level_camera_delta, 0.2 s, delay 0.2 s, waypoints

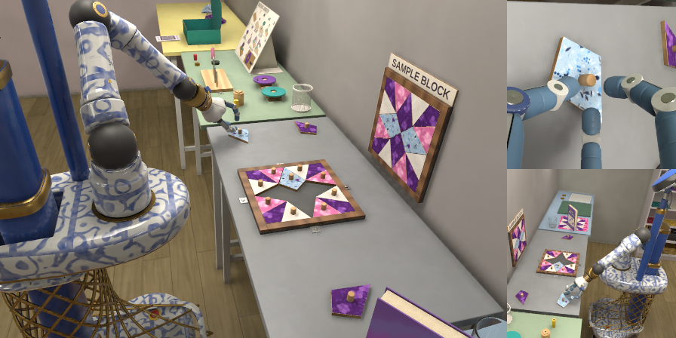R -62 626 1260, 57 69 45, 81 -35 -47, 27, tips 0 -21 147, 18 10 146, -19 11 147. Base. Camera 685, 1 55 84, 100 -2 0

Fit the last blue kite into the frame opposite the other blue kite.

R507504503500500500499t500500500i499500501m500500500 B500500500
